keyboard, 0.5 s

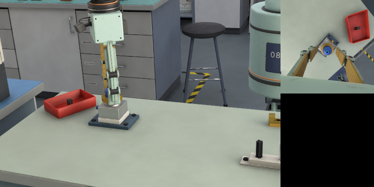R -118 508 1272, -1 100 0, -21 0 98, 84. Camera 608, -2 38 92, 100 6 0

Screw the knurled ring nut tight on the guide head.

> d5 r62 w4 k2 q2 j4
